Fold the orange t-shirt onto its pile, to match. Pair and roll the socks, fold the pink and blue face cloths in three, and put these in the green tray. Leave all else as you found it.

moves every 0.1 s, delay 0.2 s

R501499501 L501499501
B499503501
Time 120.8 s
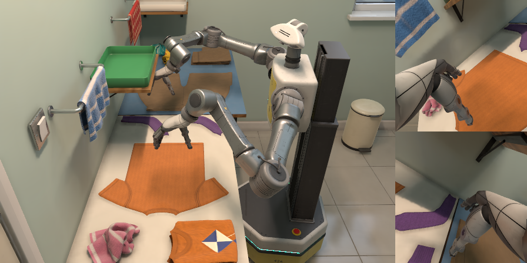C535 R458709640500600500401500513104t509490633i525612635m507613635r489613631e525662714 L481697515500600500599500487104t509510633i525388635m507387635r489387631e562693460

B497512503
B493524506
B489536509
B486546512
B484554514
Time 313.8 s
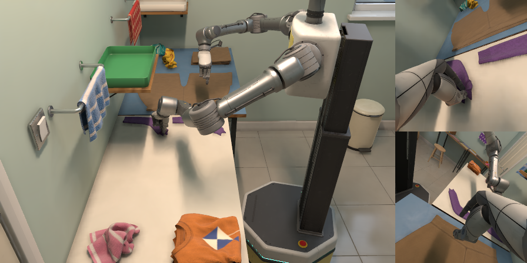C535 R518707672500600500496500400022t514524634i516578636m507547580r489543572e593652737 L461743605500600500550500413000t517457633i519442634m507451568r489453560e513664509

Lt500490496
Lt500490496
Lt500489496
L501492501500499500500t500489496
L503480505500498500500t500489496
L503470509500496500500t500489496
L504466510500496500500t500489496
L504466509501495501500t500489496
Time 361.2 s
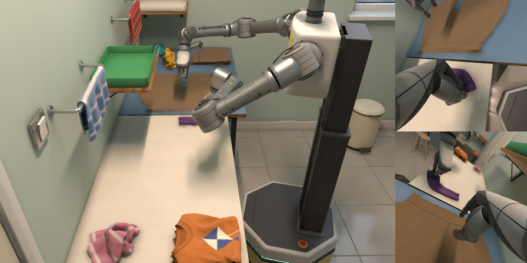C535 R488711685500600500482499402022t514524634i516578636m507547580r489543572e575655726 L528731621525593475565464433000t517459633i518441634m507451568r488453560e514674528

L495497504493494491500t501490496
L495497505493494492500t501490496
L495498504492494492500t501490497
L495499504493494491500t501489497i501509497
L494501502494494491500t501489497
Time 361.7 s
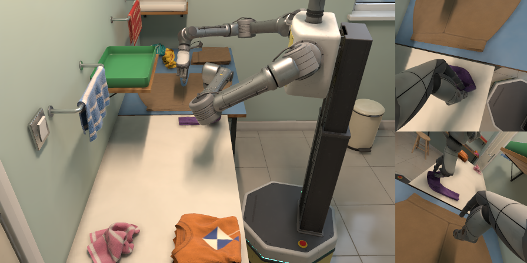C535 R488711685500600500482499402022t514524634i516578636m507547580r489543572e575655726 L526730623543584466564445447000t517459633i519441634m507451568r488453560e512671537

L494502501494494491500t501489496
L494502501494494491500t501489496i501510496
L494503501494494491500t501489496
L494503501495494491500t501488496
L494503500495493491500t501488496
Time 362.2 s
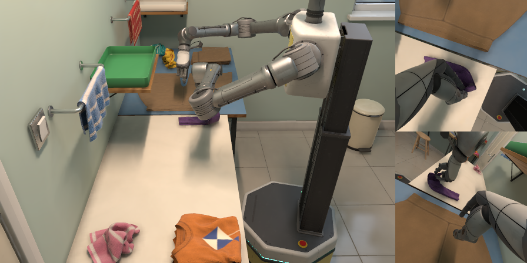C535 R488711685500600500482499402022t514524634i516578636m507547580r489543572e575655726 L524730625560570461558429461000t517459634i518442634m507451568r488453560e512670544

L494503500494493490500t501488496
L494503500495494490500t501488496
L494505500496494491500t501488496
L495507500496494491500t501488496
L495507500496494491500t501488496
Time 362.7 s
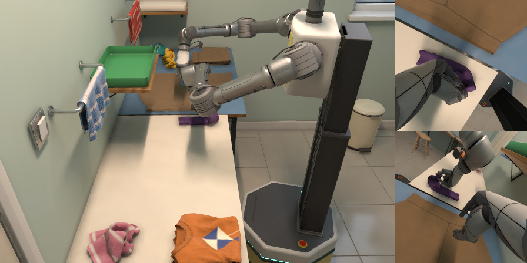C535 R488711685499600500482499402022t514524634i516578636m507547580r489543572e575655726 L521731626576554463548416476000t517459634i518442634m507451568r488453560e513670551

L496506500496494491500t501488496
L496506499496494491500t501488496e502496515
L497505499497495493500t501488496e500494514
Lt501488496e499495508
Lt501488496
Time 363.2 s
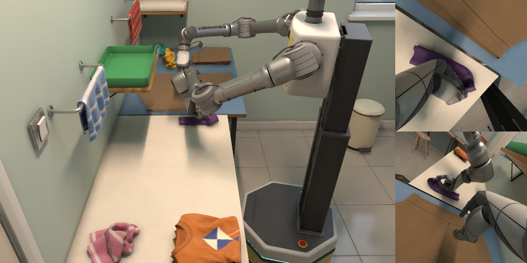C535 R488711685499600500482499402022t514524634i516578636m507547580r489543572e575655726 L518735627588536469534407488000t517459634i518442634m507451568r488453560e515671557

Lt501488496
Lt501488496
Lt501488496
L500500499501499501500t501488496
L495500500502498504500t501488496
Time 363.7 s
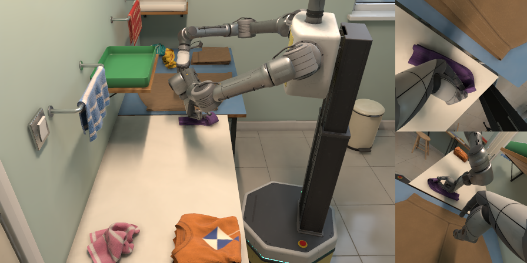C535 R488711685499600500482499402022t514524634i516578636m507547580r489543572e575655726 L518735627589534470532406489000t517459634i518442634m507451568r488453560e514670558

L490500501502496508500t501488496
L490501501503495511500t501488496
L493503500503495512500t501488496i502509497
L497501499503497508500t501492497i501505498m500500502r501501502
L500498499t500498499i500499500m500501504r501503507
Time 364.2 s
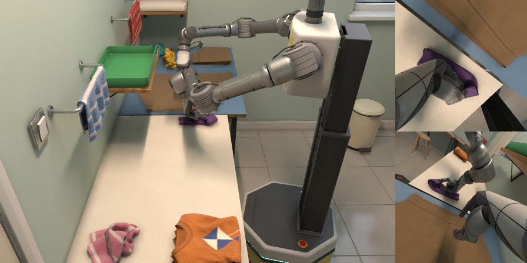C535 R488711685500600499482499402022t514524634i516578636m507547580r489543572e575655726 L514737628586546477544411488000t517459634i518442634m507451568r488453560e513669555

L501496499500500501500t499506500i498492501m500502510r500502506
L500496499t498510500i498488501m500501506r500503508
L497494500501500504500t498510501i498489501r500501506
L493492500502500507500t499505500i499495500m500500502
L492491500502500509500t500501500m500500502
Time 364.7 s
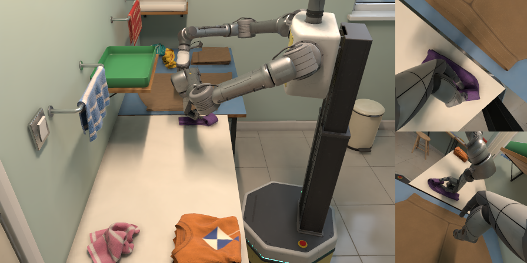C535 R488711685500600499482499402022t514524634i516578636m507547580r489543572e575655726 L513736628584551479549414488007t516466634i517433635m507453576r489457569e512669552

L493491501502500510500t500501500m500500502
L495488501503502512500i500499500m500500502
L496485501505504514500t500502500i500498500m500500502
L498483500505505516500m500500502
L500484499505505516500t500502500i500498500
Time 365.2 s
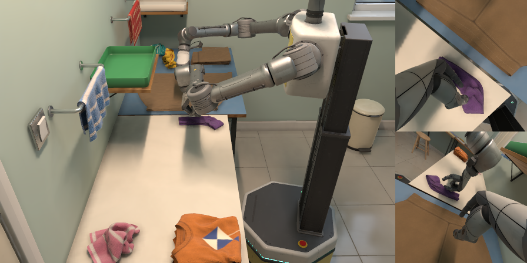C535 R488711685500600499482499402022t514524634i516578636m507547580r489543572e575655726 L508732629572567480565426483012t515469634i516429635m507453578r489457572e510666548

L507487498505504515500t500503500i500498500
L513490496506504515500
L517492494506505515500t500503500i500497500
L518493494506505515500e500501486
L518494494506505515500t500503500i500497500
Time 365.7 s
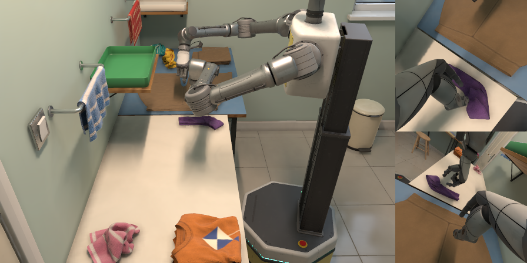C535 R488711685500600499482499402022t514524634i516578636m507547580r489543572e575655726 L510726629548586483581450470017t515473634i517426635m507453580r489457572e508664540

L518493495506505515500
L518493495506504515500t500504500i500497500
L517494494506504514500t500502500
L513498495506505513500t500503500i500497500
L509501496506505512500
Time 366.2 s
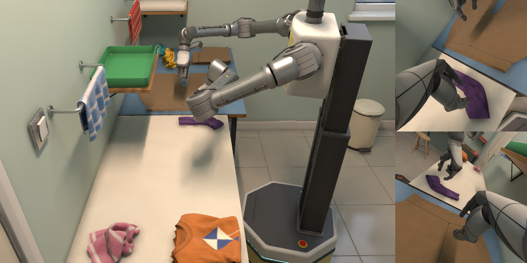C535 R488711685500600499482499402022t514524634i516578636m507547580r489543572e575655726 L518723627520598491588478459023t514477634i517422635m507453580r489457572e509666534

L507503497506505511500t500502500i500498500
L507503497506505511500t500502500e505507492
L506503497506504511500i500498500e505507491
L506503497507504511500t500502500e506508491
L506503496507505511500t500502500i500498500e506509490
